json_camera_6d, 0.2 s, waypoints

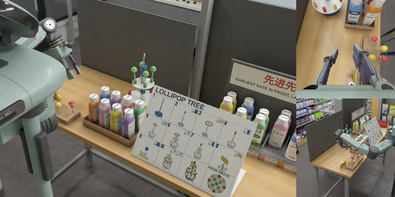R -354 -122 1588, 44 85 28, -44 48 -76, 44. Base. Camera 946, 4 -83 -55
{"arm": {"position": [-0.354, -0.122, 1.588], "rotation": [0.785, -0.208, -0.583, -0.439, 0.478, -0.761], "gripper": 0.044}, "base": [0.000, 0.000, 0.000]}

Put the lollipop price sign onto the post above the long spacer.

{"arm": {"position": [-0.402, -0.112, 1.609], "rotation": [0.765, -0.165, -0.622, -0.500, 0.456, -0.736], "gripper": 0.044}, "base": [0.000, 0.000, 0.000]}
